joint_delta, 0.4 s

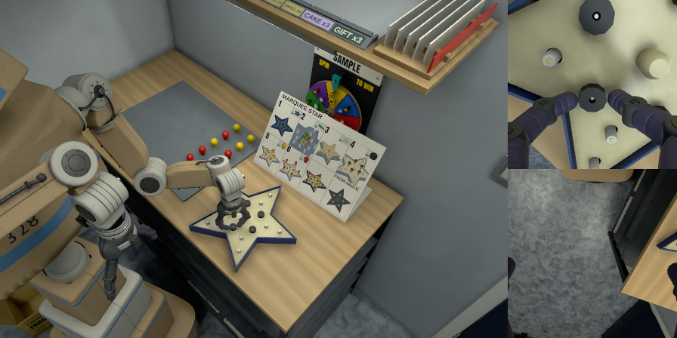R joints 128 -8 -99 79 -84 40 86, 347 -20 403, 0 0 -100, 0 100 0, 126, tips 0 -74 146, 0 74 147. L joints 24 -5 34 80 -67 -109 -106, 393 337 48, 0 0 -100, 77 63 0, 25, tips 0 21 146, 0 -20 146. Torso joints 666. Base. Camera 718 -253 1158, -25 58 -77, 91 41 1

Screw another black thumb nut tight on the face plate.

R500499500499500500500500 L463506428562713508882502t500501500i500500500 B500500500
